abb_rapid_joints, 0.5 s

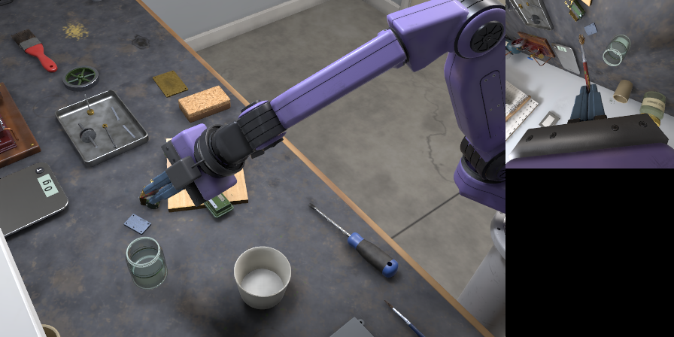R joints 22 -49 24 93 -41 27 0, 627 133 1126, 71 3 -71, -61 53 -59, 5. Camera 407 561 1688, 12 -66 -74, -98 -18 0
MoveAbsJ [21.9,-48.7,23.6,93.5,-41.5,26.6,0.1], vmax, fine, tool0;
g_MoveTo 5.4;

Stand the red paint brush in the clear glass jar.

MoveAbsJ [15.7,-44.1,31.9,81.9,-36.7,28.0,18.8], vmax, fine, tool0;
g_MoveTo 0.0;
